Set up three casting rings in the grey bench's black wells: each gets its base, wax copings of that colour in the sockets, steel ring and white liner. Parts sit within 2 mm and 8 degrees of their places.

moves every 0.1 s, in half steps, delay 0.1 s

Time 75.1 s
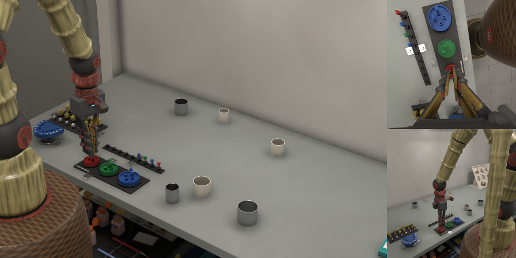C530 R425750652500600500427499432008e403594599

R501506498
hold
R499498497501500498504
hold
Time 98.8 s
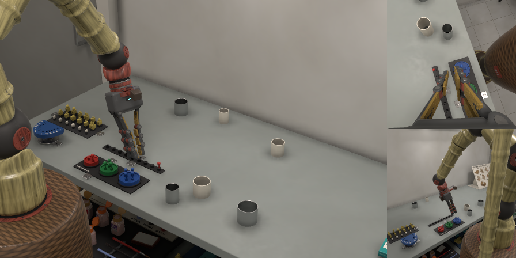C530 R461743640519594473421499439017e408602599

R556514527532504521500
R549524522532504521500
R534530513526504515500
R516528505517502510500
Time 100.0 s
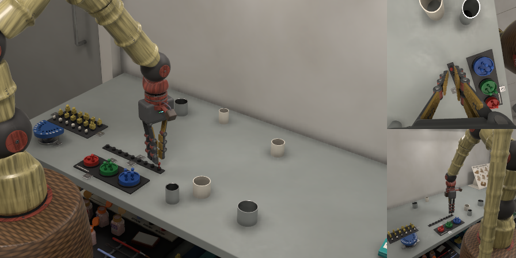C530 R474751646500600500418500442017e422605598

hold
hold
hold
hold
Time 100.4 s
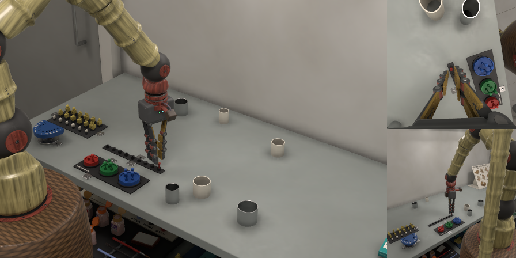C530 R474751646500600500418500442017e422605598

R499504497
R502512497
R502516497
R501514498
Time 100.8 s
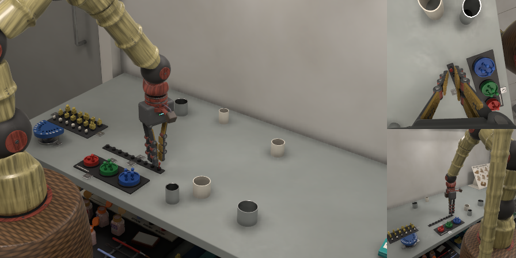C530 R474753646500600500418500442017e423605598

hold
hold
R498496499500500500490
hold
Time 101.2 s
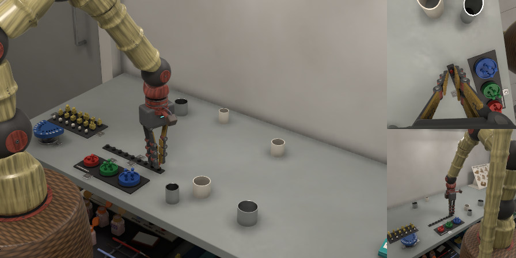C530 R474755646500600500418500442017e424606599

hold
R499498497
hold
hold
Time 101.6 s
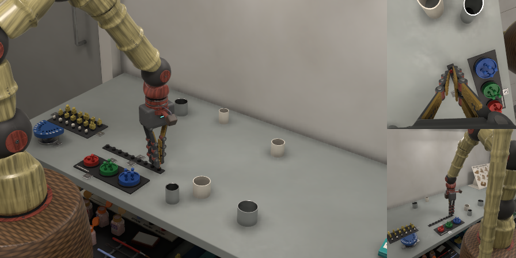C530 R474755646500600500418499442008e424606599

hold
hold
R501476498
R496456500
R473448503
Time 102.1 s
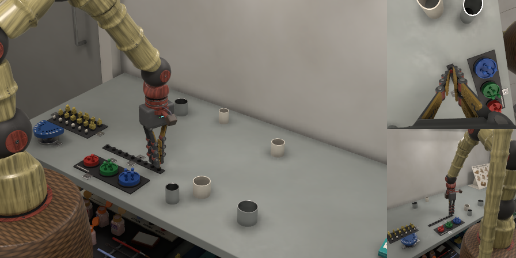C530 R474752646500600500418500442008e422604598

R442458507
R414474512
R396488518500500500500
R389498518
